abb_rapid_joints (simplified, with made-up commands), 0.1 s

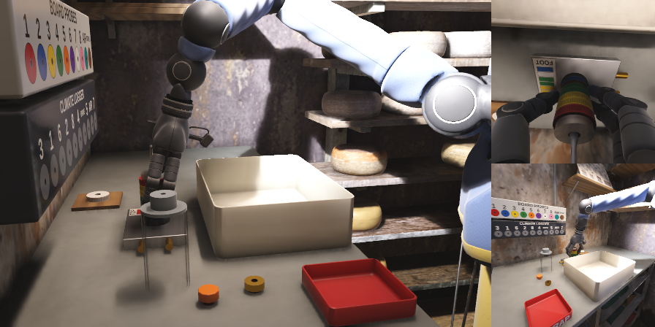R joints 12 121 -18 119 -66 9 73, 524 -731 932, 19 -21 -96, 74 68 0, 44, tips 0 -33 176, 15 33 178, -15 33 178. Torso joints 498. Base. Camera 1162 -108 1222, -82 -52 -24, -53 85 -1
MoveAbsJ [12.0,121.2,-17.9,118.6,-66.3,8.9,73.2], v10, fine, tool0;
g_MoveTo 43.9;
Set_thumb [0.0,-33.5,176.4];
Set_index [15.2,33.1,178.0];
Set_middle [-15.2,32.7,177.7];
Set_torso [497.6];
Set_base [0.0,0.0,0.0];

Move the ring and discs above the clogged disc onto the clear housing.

MoveAbsJ [12.1,121.6,-17.5,118.4,-66.6,9.5,73.1], v20, fine, tool0;
g_MoveTo 28.9;
Set_thumb [0.0,-21.0,172.9];
Set_index [15.2,23.6,175.3];
Set_middle [-15.2,23.9,175.8];
